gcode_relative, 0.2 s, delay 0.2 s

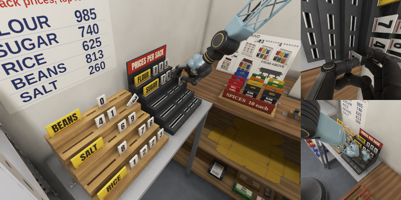R 563 -570 925, 52 -16 -84, 80 -23 55, 0, tips 0 10 161, 30 50 178, 0 33 180, -30 -25 119. Camera 456 196 1364, 29 -74 -61, -93 -37 1

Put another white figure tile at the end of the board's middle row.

G91 G1 X0.0 Y0.0 Z0.0 A0.0 B0.0 C0.0 S3.9
M100 (middle) 0.0 -1.0 0.3
